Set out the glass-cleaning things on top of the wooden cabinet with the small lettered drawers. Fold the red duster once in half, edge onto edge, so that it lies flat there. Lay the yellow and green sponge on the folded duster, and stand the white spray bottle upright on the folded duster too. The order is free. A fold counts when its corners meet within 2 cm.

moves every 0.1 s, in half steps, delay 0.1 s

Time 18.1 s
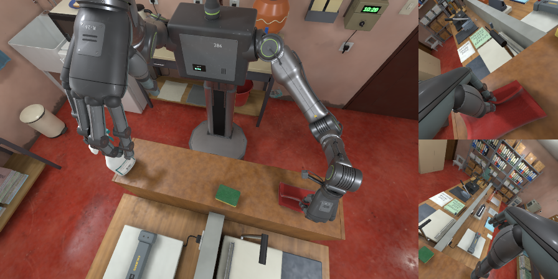C562 R465569299500600500476500403114t518487647i525624648m505625649r485625645l467623622e445579374 L586706282507595531524468592000t517457650i528443649m508440650r488449566l474450560e616685359

hold
hold
L500498502500500498500
L498498502
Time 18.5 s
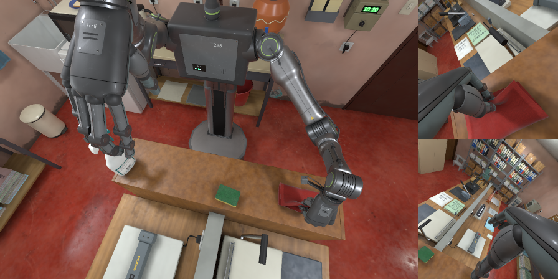C562 R466569300500600500476500403114t518487647i525624648m505625649r485625645l467623622e445579374 L586706281508594533524466591000t517457650i528443649m508440650r488449566l474450560e614685358

hold
hold
hold
L500494504
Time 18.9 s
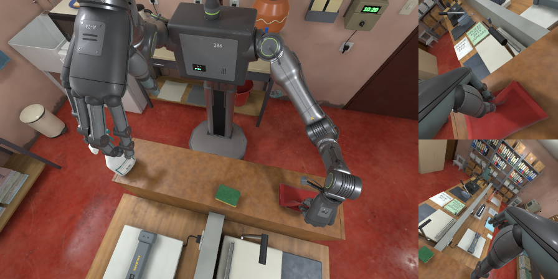C562 R465569299500600500476500403114t518487647i525624648m505625649r485625645l467623622e445579374 L586706281508594533524466591000t517457650i528443649m508440650r488449566l474450560e613685357

Lt501487496i500499500m499502498r500501501l500500501
L498492504t501510500i503478504m500480501r500501502l500501502
L498492502t501529499i502459502m500460500r500502506l501502505
L498492502t500536499i501456500m499465500r500502510l501503508
